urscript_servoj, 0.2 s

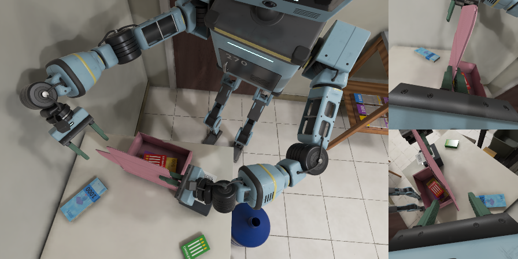R joints 112 26 -55 32 -85 98 -75, 682 -274 255, 6 58 -81, 99 -11 -1, 70. L joints 89 17 -61 66 -62 48 -62, 637 -49 190, 13 -94 -30, -99 -14 1, 7. Torso joints 425. Base. Camera 760 119 921, -39 -21 -90, -51 86 2
servoj([1.9493, 0.4563, -0.9594, 0.5658, -1.4813, 1.7085, -1.3024]) # right
rq_move(93) # right
servoj([1.5505, 0.2997, -1.0615, 1.1452, -1.0893, 0.8398, -1.0905]) # left
rq_move(239) # left
set_torso([0.425])
set_base([0.000, 0.000, 0.0000])

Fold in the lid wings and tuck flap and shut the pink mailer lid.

servoj([1.8568, 0.5006, -0.9681, 0.6817, -1.4932, 1.6293, -1.2502]) # right
servoj([1.5506, 0.3009, -1.0611, 1.1461, -1.0888, 0.8406, -1.0907]) # left
rq_move(255) # left
set_base([0.000, 0.000, -0.0001])
